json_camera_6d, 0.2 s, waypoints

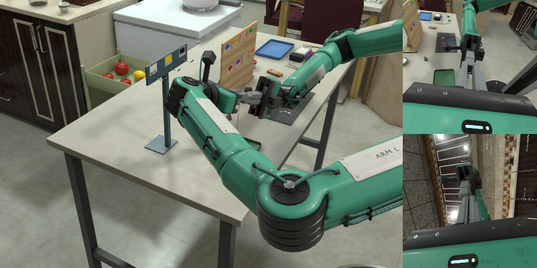R 113 -93 1054, -66 9 -75, -26 90 34, 1. L 99 -100 1031, 65 -10 75, 71 41 -57, 11. Camera 811, 1 -83 -56
{"right": {"position": [0.113, -0.093, 1.054], "rotation": [-0.703, -0.418, 0.575, -0.262, 0.904, 0.337], "gripper": 0.001}, "left": {"position": [0.099, -0.100, 1.031], "rotation": [0.255, -0.905, -0.341, 0.712, 0.414, -0.568], "gripper": 0.011}}

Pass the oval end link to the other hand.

{"right": {"position": [0.113, -0.093, 1.054], "rotation": [-0.704, -0.418, 0.574, -0.265, 0.905, 0.334], "gripper": 0.000}, "left": {"position": [0.098, -0.099, 1.031], "rotation": [0.254, -0.906, -0.340, 0.713, 0.413, -0.567], "gripper": 0.030}}
